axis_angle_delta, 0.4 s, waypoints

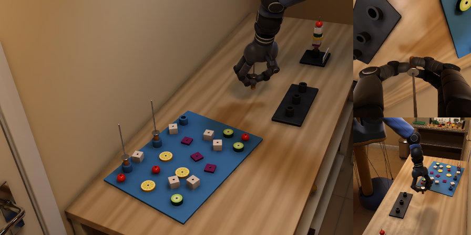R 232 -1083 110, 10 -25 -96, 99 12 7, 2, tips 0 -16 158, 15 7 159, -15 12 161. Base. Camera 545 177 897, -3 -81 -58, -99 9 -8

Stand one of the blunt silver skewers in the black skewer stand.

position: -16.3 -3.4 0.6; rotation: 0.25 -0.03 0.97 5.6; gripper: 0.0; thumb: 0.0 0.4 -0.2; index: 0.0 0.0 0.0; middle: 0.0 -0.6 -0.3
base: 0.0 0.0 0.0
